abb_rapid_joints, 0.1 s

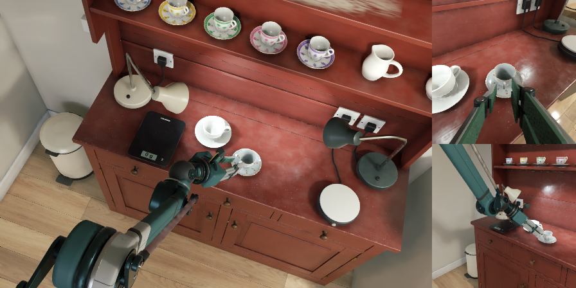R joints 46 37 146 -33 52 -133, 597 -774 82, 12 -75 -65, -99 -16 0, 34. Torso joints 177. Camera 69 -314 1475, 40 -28 -88, -45 -89 8
MoveAbsJ [46.0,37.4,146.4,-33.3,51.6,-133.3], vmax, fine, tool0;
g_MoveTo 34.0;
Set_torso [176.7];

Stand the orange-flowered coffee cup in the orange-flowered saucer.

MoveAbsJ [44.8,33.7,145.2,-34.2,52.3,-132.0], vmax, fine, tool0;
g_MoveTo 70.0;
